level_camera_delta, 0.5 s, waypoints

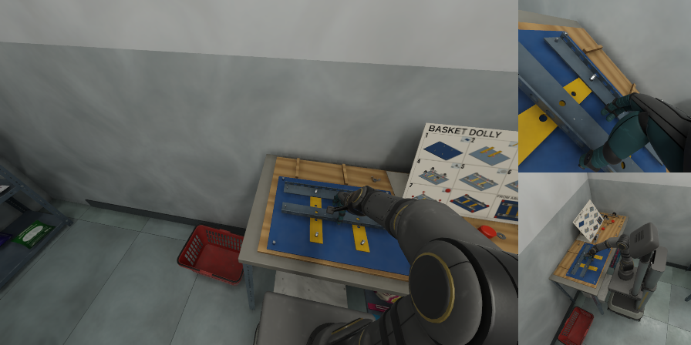R 269 571 379, -1 100 -3, 18 4 98, 63, tips 12 1 105, 20 77 106, 5 76 105. Base. Head 11 45. Camera 1496, 0 71 71, 100 0 0

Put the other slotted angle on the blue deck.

R498491477504501499463t500519500i500481500m500481500
